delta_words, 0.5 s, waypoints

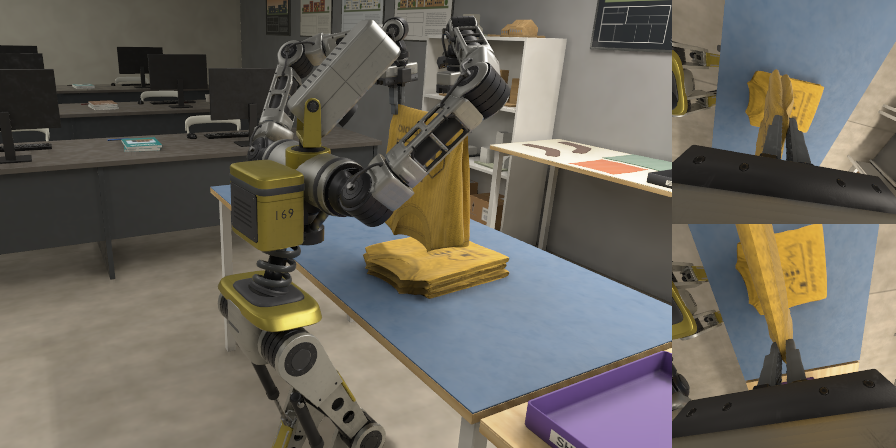R 303 195 1357, 8 100 6, 84 -10 54, 8. L 173 195 1558, 9 99 6, 84 -11 54, 8. Base. Camera 646, 1 32 95, 100 -3 0

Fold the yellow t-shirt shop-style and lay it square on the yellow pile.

R right 0 open 1 L right 0 open 1 B498500492
